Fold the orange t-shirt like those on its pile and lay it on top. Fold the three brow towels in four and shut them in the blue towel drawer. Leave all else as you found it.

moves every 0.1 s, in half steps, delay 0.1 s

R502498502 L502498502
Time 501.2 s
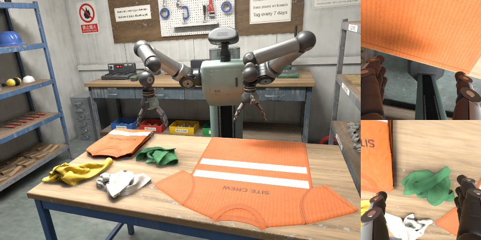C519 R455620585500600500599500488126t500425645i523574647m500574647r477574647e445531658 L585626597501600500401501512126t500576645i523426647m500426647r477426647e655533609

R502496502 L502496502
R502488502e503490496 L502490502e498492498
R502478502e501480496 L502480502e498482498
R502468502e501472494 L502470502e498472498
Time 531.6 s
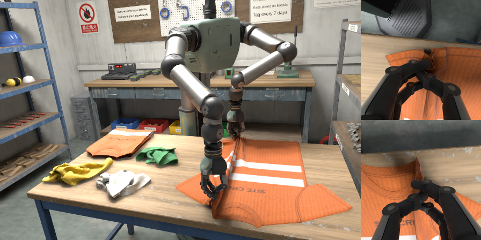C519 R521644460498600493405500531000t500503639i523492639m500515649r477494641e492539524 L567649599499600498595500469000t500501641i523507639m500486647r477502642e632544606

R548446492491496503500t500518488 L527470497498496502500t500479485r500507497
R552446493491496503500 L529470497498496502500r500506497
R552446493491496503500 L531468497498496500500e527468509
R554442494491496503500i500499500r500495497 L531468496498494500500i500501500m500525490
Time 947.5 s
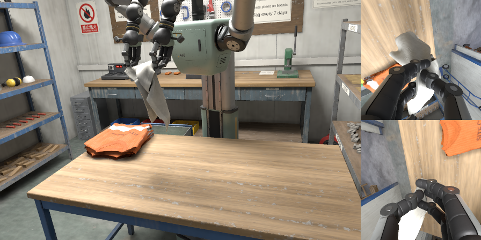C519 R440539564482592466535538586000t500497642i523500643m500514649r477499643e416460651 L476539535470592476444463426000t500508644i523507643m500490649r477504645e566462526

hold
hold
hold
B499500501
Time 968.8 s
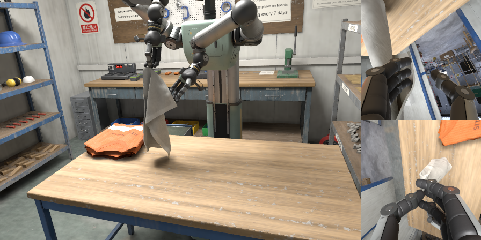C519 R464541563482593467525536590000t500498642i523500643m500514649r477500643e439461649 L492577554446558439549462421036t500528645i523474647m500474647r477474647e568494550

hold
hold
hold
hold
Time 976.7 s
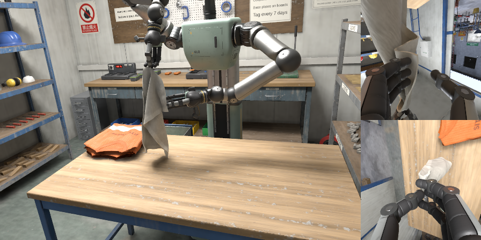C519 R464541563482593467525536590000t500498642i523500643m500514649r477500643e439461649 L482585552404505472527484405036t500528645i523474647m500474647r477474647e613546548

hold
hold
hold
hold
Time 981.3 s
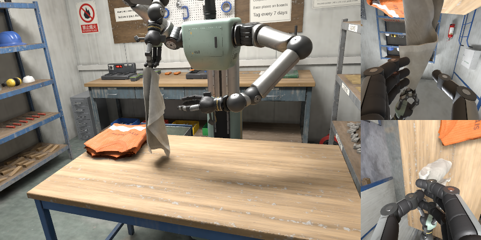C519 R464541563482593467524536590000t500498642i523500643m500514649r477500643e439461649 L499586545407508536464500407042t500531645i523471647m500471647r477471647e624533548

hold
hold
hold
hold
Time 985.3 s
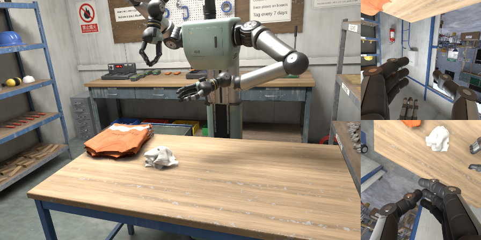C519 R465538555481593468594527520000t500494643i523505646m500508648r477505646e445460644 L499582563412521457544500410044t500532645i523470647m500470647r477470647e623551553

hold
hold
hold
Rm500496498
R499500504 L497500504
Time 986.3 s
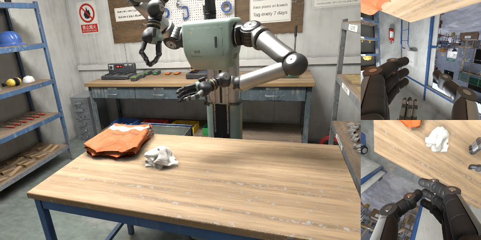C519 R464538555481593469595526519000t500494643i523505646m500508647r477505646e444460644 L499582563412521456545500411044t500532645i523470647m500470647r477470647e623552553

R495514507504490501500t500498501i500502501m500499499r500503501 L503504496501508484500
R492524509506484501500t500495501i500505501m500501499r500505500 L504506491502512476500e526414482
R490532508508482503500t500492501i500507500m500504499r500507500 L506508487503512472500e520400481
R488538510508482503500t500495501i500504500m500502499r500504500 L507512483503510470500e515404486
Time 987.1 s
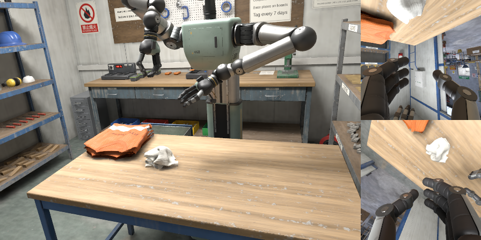C519 R461551558485595473587526541009t500486645i523513646m500513646r477513646e440465643 L501586558419550469530490405045t500532645i523470647m500470647r477470647e628525549

R487554514506482503500t500494500i500505500m500505500r500505500e483522491 L510520479503510470500
R487552514506484501500t500497500i500502500m500503500r500502500 L510520479503512470500
R489554514508484501500t500495500i500505500m500506500r500505500 L509520481503512470500
R492554513508484501500t500497500i500502500m500503500r500503500 L509520485503510470500
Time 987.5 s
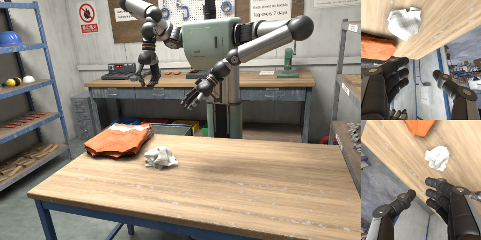C519 R458563561486596476581524553018t500481645i523517646m500517646r477517646e436469642 L504592553429567478519488403045t500532645i523470647m500470647r477470647e623514548

R496552511506484501500t500495500i500505500m500505500r500505500 L509520485503510472500
R498550512506484501500t500497500i500502500m500502500r500503500 L508520487503512472500
R502552513508484499500t500496500i500504500m500504500r500504500 L508522489503516474500
R504554511509482497500e500524480 L508524489501518474500
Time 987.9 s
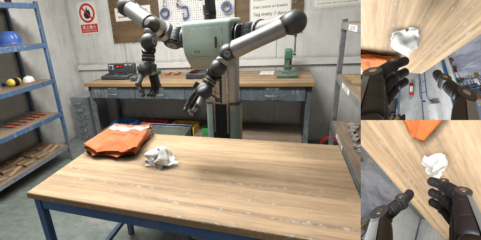C519 R457575563488597480573522564027t500477645i523521646m500521646r477521646e434474639 L506597549443581485508487401045t500532645i523470647m500470647r477470647e615507546

R502560511509482497500t500496500i500504500m500503500r500503500 L510526488501518474500
R503562509509484497500m500502500 L510528488500518476500
R504564511509486496500t500497500i500503500m500503500r500503500 L510532490500518476500
R506564511509484496500t500497500i500503500m500503500r500503500 L510532492500518476500e444488496
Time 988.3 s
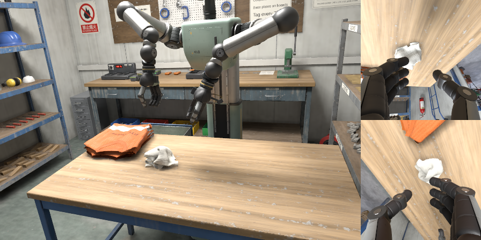C519 R458589565492599486565515574033t500474645i523525646m500524646r477524646e434480634 L509603546458590492492488401045t500532645i523470647m500470647r477470647e607504545

R506564511507484497500e492550476 L510532492500516476500
R506562509507484497500t500497500i500502500m500502500r500503500e490556478 L510530492501516474500
R504558509509484497500t500498500m500502500r500502500 L507528493501518474500
R505552507509484497500t500498500i500502500m500502500r500502500 L505526493498518475500
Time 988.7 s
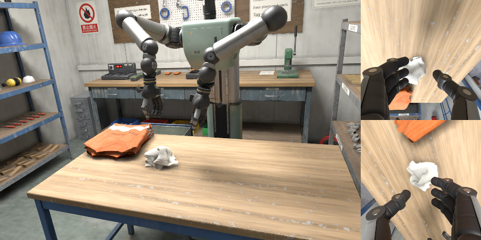C519 R459603566496600492556509583039t500471645i523527646m500527647r477528647e432490630 L511610543475597498477492403045t500532645i523470647m500470647r477470647e595502544

R507546507509484497500m500502500e497544483 L507524495500518476500
R505536507509484497500t500498500i500503500m500502500r500502500e497546485 L507520497500518476500
R503530507509484497500t500498500i500502500m500502500e505530485 L505516497500518476500
R501518504507486497500 L502510500500514480500
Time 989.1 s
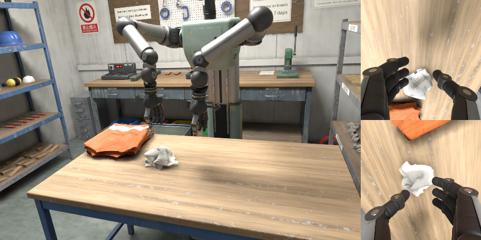C519 R460613568499600498545502589043t500469645i523530646m500529647r477529647e432499626 L513616542493600500463498407045t500532645i523470647m500470647r477470647e582502545

R501506504 L500502502
hold
hold
hold
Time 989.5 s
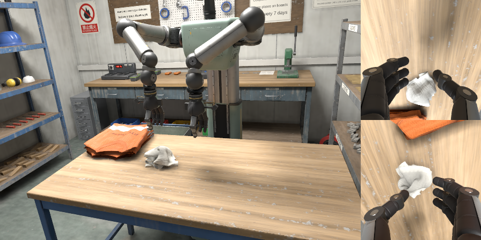C519 R460615568500600501541499591045t500468645i523530646m500530647r477530647e433500624 L513617542500600500459500409045t500532645i523470647m500470647r477470647e574502546

hold
R500498500
R502498500 L502500500
R502498500
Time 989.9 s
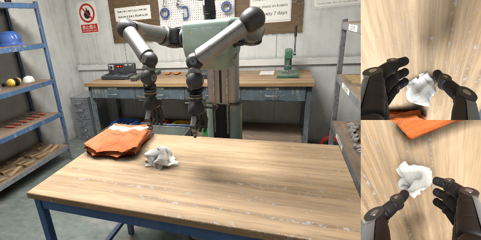C519 R460614568500600501541500591045t500468645i523530646m500530647r477530647e433500624 L513617541500600500459500409045t500532645i523470647m500470647r477470647e574502546

hold
hold
hold
R504504499500488500500 L506496501499498504500
R509510494500474500500e508516487 L512492500499494508500
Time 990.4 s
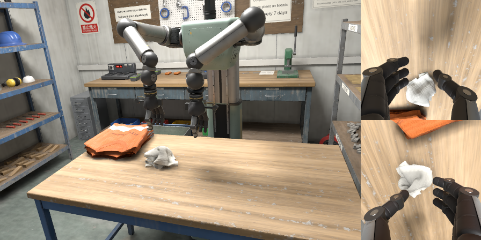C519 R460614568500600501541500591045t500468645i523530646m500530647r477530647e433500624 L513617541500600500459500409045t500532645i523470647m500470647r477470647e575502546

R514512488500470500500e509524485 L518490501500494510500
R517516485500468500500e513522482 L520490502500494510500
R519518483498468500500 L520490502501494508500
R520522481498470500500 L522488500499494508500
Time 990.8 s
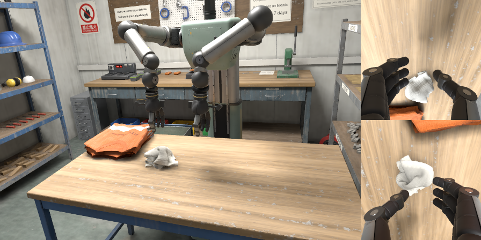C519 R463617565500600501521499598045t500468645i523530646m500530647r477530647e435504621 L516615541493600500463497407045t500532645i523470647m500470647r477470647e583501545

R518522481500470502500 L524486502498494510500
R520522481500470502500e527524476 L526486503500494510500e554510496
R522522482500470500500e520534479 L528486501500494510500e558520496
R519522483500470500500 L528486501501492508500e557516498
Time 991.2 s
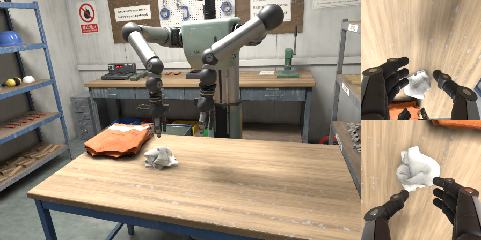C519 R467622560500600500498500600045t500468645i523530646m500530647r477530647e440507616 L521613541486599499467494406045t500532645i523470647m500470647r477470647e594501544

R517522483498468500500 L528484501501492508500
R515522486498468500500e521526484 L528484503500494510500
R512522488500470500500e519534485 L528484503498494510500
R514524490502472500500e526530482 L528484501499494508500
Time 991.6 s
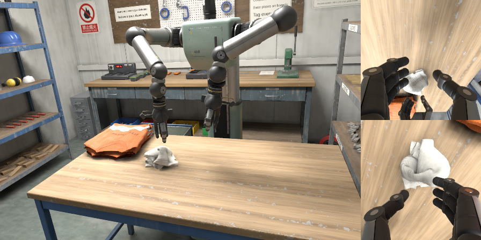C519 R471628556500600500475500597045t500468645i523530646m500530647r477530647e445512613 L527610541479598498473493404045t500532645i523470647m500470647r477470647e607503545

R514524488502472502500e530522479 L526486501501494508500
R512526488500472502500e527526485 L526486503501494508500e555516510
R512526488500472500500e525534484 L526486503498494510500e550520513
R512526492502472500500e527534487 L524488502499494508500e550520513
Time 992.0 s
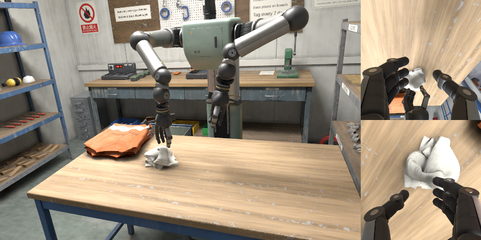C519 R474633553499600501454498589045t500468645i523530646m500530647r477530647e450518609 L532607541473596497478490403045t500532645i523470647m500470647r477470647e619505547

R512524492500472502500e525532486 L522486502501494508500
R510524492500472502500r500501500e527530487 L520488504500494510500
R509522494502472500500e528528489 L516490503498494510500
R507518495502472500500e524528492 L516492503499494508500
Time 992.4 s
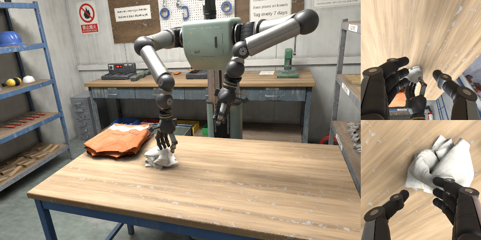C519 R476639550498600502436497577045t500468645i523530646m500530647r477530647e455524607 L537605541466594495483489402045t500532645i523470647m500470647r477470647e630509551

R507514497500472502500e517524495 L514492502501494508500
R505510497500474502500 L509494504501494508500
R502506500500484500500 L503496505499496506500
hold
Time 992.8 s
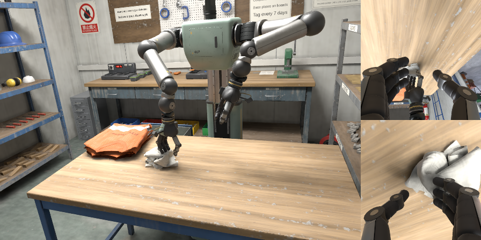C519 R478643549496600503422495562045t500468645i523530646m500530647r477531647e459528606 L540603541460592493488488401045t500532645i523470647m500470647r477470647e638511555

hold
L498498502
hold
hold
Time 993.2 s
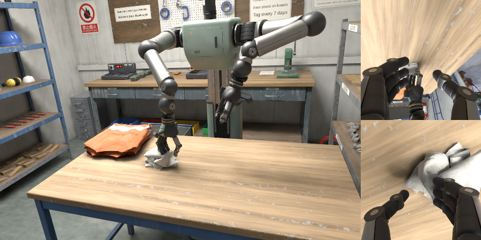C519 R478643549497600503420496560045t500468645i523530646m500530647r477531647e459528606 L540603541459591492489487401045t500532645i523470647m500470647r477470647e638511555

hold
R499496506
hold
R499498504
hold
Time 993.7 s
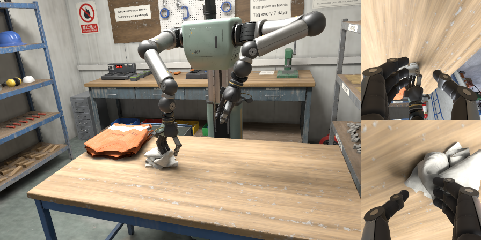C519 R478643549496600502420496560045t500468645i523530646m500530647r477531647e459528606 L540603541459591492489487401045t500532645i523470647m500470647r477470647e639511555

hold
R502502500504498503500t500501500
R507504497505496507500t500504499i500498500m500498500r500498500
R511504496505494507500t500502500i500499500m500499500r500499500e540524491
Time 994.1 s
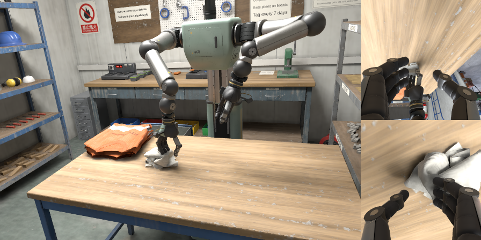C519 R478644549495600504420494559044t500468645i523530646m500530647r477531647e460529605 L540603541459591492489487401045t500532645i523470647m500470647r477470647e638511555

R511506496505494507500t500505500i500495500m500495500r500495500e542530491
R511508496505496507500t500505500i500495500m500495500r500495500e551530489
R513508494505494507500i500494500m500494500r500494500e559528490
R513510494503494507500t500505500i500495500m500495500r500495500e559530490
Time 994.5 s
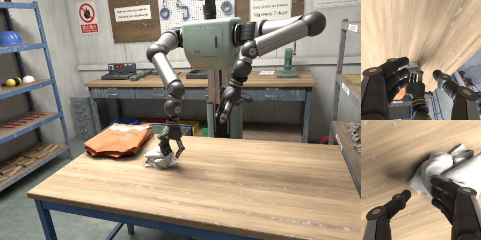C519 R481645547490599508418487556035t500473645i523526646m500526647r477527647e469533603 L540603541459591492489487401045t500532645i523470647m500470647r477470647e638511555

R511512496503494509500t500505500i500495500m500495500r500495500e560534495
R506512499504496509500t500505500i500495500m500495500r500495500
R506512501505496507500t500505500i500495500m500495500r500495500
R500512502t500505500i500495500m500495500r500495500
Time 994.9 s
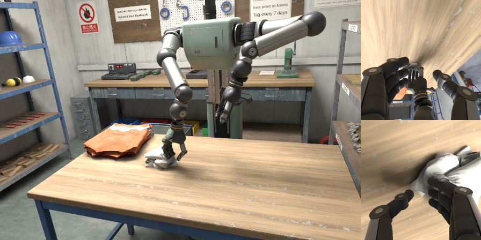C519 R483648545484598510417481552025t500478645i523521646m500520647r477521647e481540602 L540603541459591492489487401045t500532645i523470647m500470647r477470647e638511555

R497518508t500502500i500499500m500499500r500499500
R490522510t500507498i500497499m500497499r500497499
R488526512t500501500i500499500m500499500r500499500
R488522510t500505498i500497499m500497499r500497499
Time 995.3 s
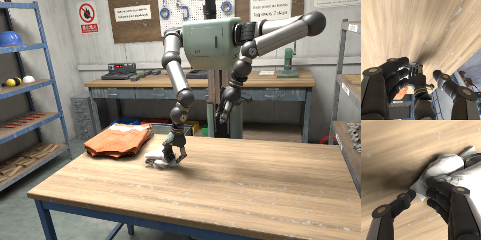C519 R482653546483598511417479551016t500483644i523517646m500517646r477517646e486544603 L540603541459591492489487401045t500532645i523470647m500470647r477470647e638511555

R492516511t500506498i500497499m500496499r500496499
R492508511t500504499i500499500m500498500r500498500
R492506511498498498500t500498501i500502502m500502501r500502501
R492504509499498496500t500491502i500507502m500507501r500506501
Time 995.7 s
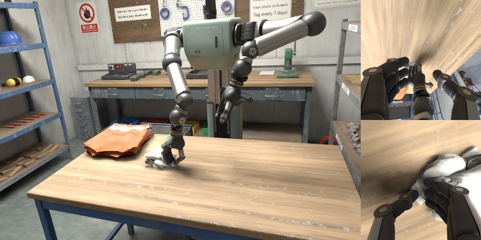C519 R481655547482598510417479551009t500487643i523513644m500513645r477514646e487547604 L540603541459591492489487401045t500532645i523470647m500470647r477470647e638511555

R492504509499500496500t500493502i500505502m500505501r500504501
R490504510499502496500t500492501i500510502m500509501r500507500e477506506
R490504512499500496500t500495501i500508503m500506502r500504501e474508508
R490504512499500496500t500492501i500512503m500510502r500508501
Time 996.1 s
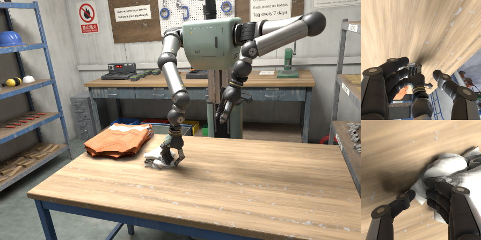C519 R480655547484598509416482551020t500480645i523516645m500518646r477519646e481545603 L540603541459591492489487401045t500532645i523470647m500470647r477470647e638511555

R492504513499500496500t500494501r500505501
R492504511499500496500t500491500i500514502m500511501r500508500
R492504511499500496500t500498500i500511502m500508501r500505500
R492504511499502496500t500497500i500513502m500510501r500507500
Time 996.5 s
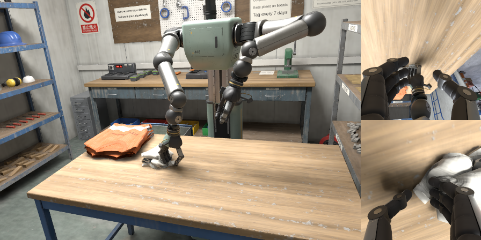C519 R479655548486599508415484551035t500473645i523524646m500525647r477526647e476544604 L540603541459591492489487401045t500532645i523470647m500470647r477470647e638511555

R490502510499502496500i500511502m500508500r500505500
R490502510499500494500t500495500i500514501m500511500r500508500
R492504509499500494500t500493499i500514500m500511499r500508499
Rt500494500i500512500m500509499r500503500
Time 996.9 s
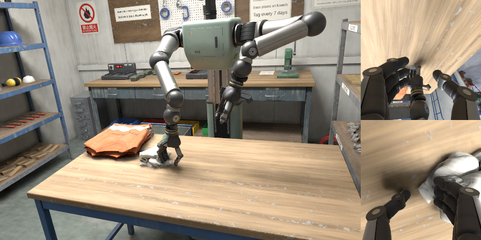C519 R477655549489599507415487551046t500470645i523534647m500534647r477533647e471543605 L540603541459591492489487401045t500532645i523470647m500470647r477470647e638511555

R497502508498500498500r500499500
hold
R497502506i500502501m500500501
Ri500500501m500498501
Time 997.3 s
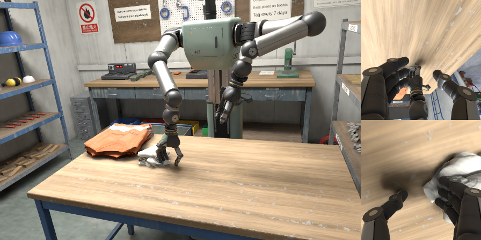C519 R477655549489599506415488551057t500466645i523541646m500540646r477534647e469543605 L540603541459591492489487401045t500532645i523470647m500470647r477470647e638511555

Ri500498501m500496501
R499500506i500497501m500495500
R499488504i500496501m500495500
R499476504i500495500m500495500
R502466502i500494500m500496500
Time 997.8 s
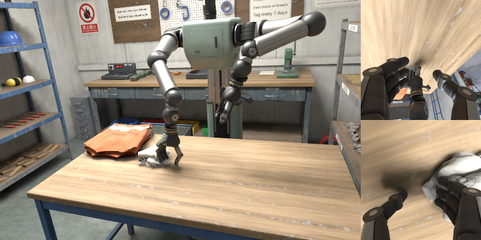C519 R477654549489599506415488551052t500466645i523538647m500536647r477533647e469542605 L540603541459591492489487401045t500532645i523470647m500470647r477470647e638511555

R502458502i500498499m500499500r500499500
R495460505500504498500i500497500m500499500
R488462510498506498500t500501500m500499500
R483466513498506498500i500498500r500499500
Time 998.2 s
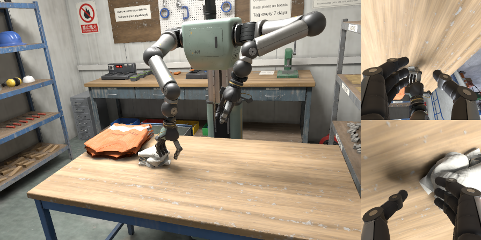C519 R477646549490599506416489553050t500466645i523534647m500533647r477533647e464537605 L540603541459591492489487401045t500532645i523470647m500470647r477470647e638511555

R475466516498508498500i500498500m500498500r500499500
R474470518500508498500
R474472518500506498500t500501500r500499500
R479478516498506498500r500499500
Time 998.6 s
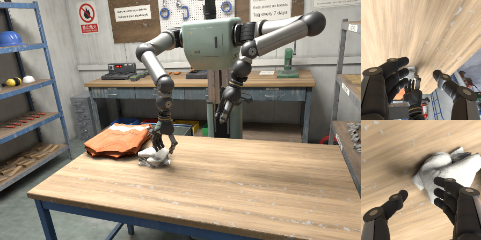C519 R472640552492600506419490557048t500466645i523532647m500532647r477532647e455532608 L540603541459591492489487401045t500532645i523470647m500470647r477470647e638511555

R483482513498506500500
R490490508500504500500
hold
hold
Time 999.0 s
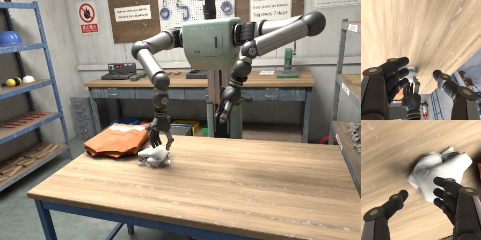C519 R468637553493600505421491560047t500467645i523532647m500532647r477532647e450529610 L540603541459591492489487401045t500532645i523470647m500470647r477470647e639511555

hold
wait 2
R499500504
hold
R499500504
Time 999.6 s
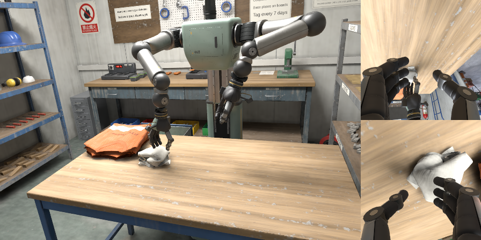C519 R469637553493600506421491560047t500467645i523532647m500532647r477532647e450529610 L540603541459591492489487401045t500532645i523470647m500470647r477470647e639511555

hold
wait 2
R503504509503498505500t500501500i500499500m500499500r500499500
R507510516506494509500i500498500
R511516520506492511500
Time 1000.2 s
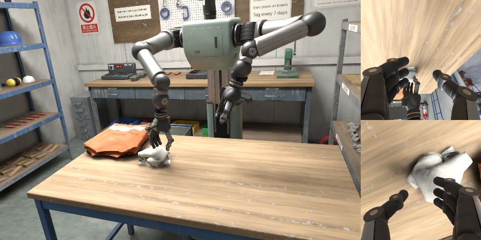C519 R469637554491599507420489560047t500467645i523532647m500531647r477531647e451529609 L540603541459591492489487401045t500532645i523470647m500470647r477470647e639511555

R512518523506492511500t500501500m500499500r500499500
R513520527508494512500
R513522529508494512500t500502500m500499500r500499500
R511524526508492512500m500499500r500499500
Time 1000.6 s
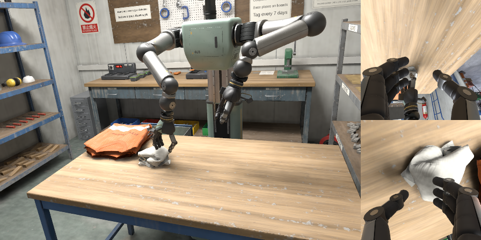C519 R471642558482598511419479554045t500468645i523530647m500531647r477531647e457532607 L540603541459591492489487401045t500532645i523470647m500470647r477470647e639511555

R512524525508492512500i500499500m500499500r500499500
R511522520508492512500m500499500r500499500
R505520517506494511500
R499518514503496507500
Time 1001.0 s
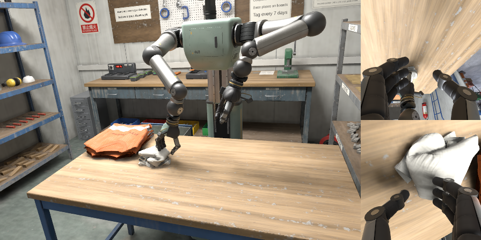C519 R474647563473595516418469548043t500469645i523530647m500530647r477530647e465536605 L540603541459591492489487401045t500532645i523470647m500470647r477470647e638511555

R494518511
R490518508
R486516508
R486512508
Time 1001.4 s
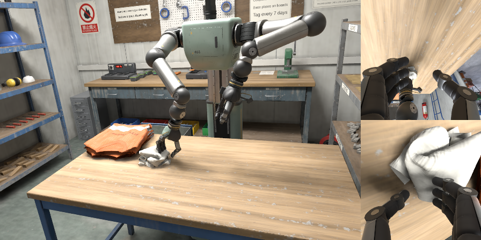C519 R473651565470594517418466546043t500469645i523529647m500529647r477529647e467539605 L540603541459591492489487401045t500532645i523470647m500470647r477470647e638511555

R491510506500500500500t500502500i500497500m500498500r500498500
R493506507t500503500i500498500r500499500
Rt500507498i500496499m500497499r500496499
R495500505500500500500t500503500i500497500m500497500r500497500
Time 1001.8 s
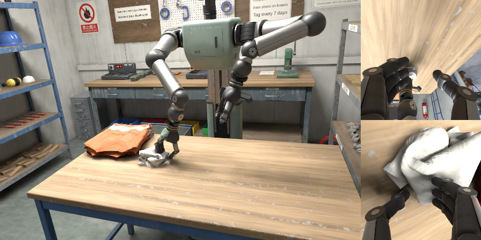C519 R471653566470594517418465546040t500470645i523528647m500528647r477528647e466540605 L540603541459591492489487401045t500532645i523470647m500470647r477470647e638511555

R495500505t500505500i500495500m500495500r500495500
R497500506
R497500506t500505500i500496500m500496500r500496500
R497500506t500505500i500495500m500495500r500495500
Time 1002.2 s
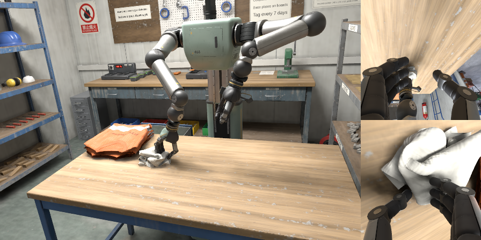C519 R470653566469594517418465546031t500475645i523524646m500524646r477524646e466540605 L540603541459591492489487401045t500532645i523470647m500470647r477470647e638511555

R497500506t500505500
R497500506t500505500i500496500m500496500r500496500
R497500506t500505500i500496500m500496500r500496500
Rt500505500i500496500m500496500r500496500
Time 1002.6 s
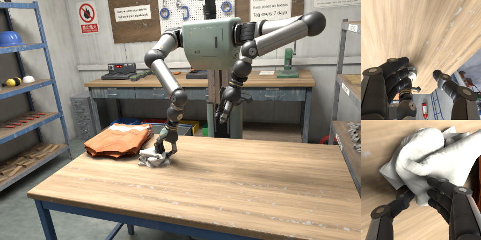C519 R469653566469594517418465546021t500480645i523520646m500519646r477520646e465540605 L540603541459591492489487401045t500532645i523470647m500470647r477470647e638511555

R497500504t500505500i500496500m500496500r500496500
R497500506t500505500i500496500m500496500r500496500
R497500506t500505500i500496500m500496500r500496500
Rt500505500i500496500m500496500r500496500
